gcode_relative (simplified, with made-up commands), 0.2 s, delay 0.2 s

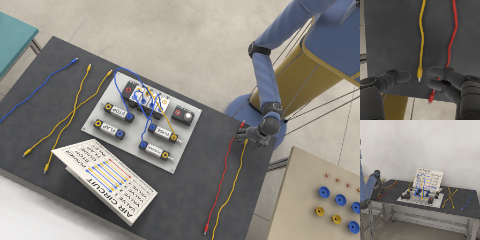R 500 -108 39, 0 0 -100, 27 -96 0, 39, tips 0 -32 159, 15 30 160, -15 29 160. Base. Camera 1029 -331 1251, -32 -10 -94, -56 82 10

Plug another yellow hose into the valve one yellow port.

G91 G1 X1.4 Y-0.1 Z-5.1 A0.0 B0.0 C0.0 S34.2
M100 (thumb) 0.0 5.1 0.0
M100 (index) 0.0 -5.4 -0.1
M100 (middle) 0.0 -4.3 0.0
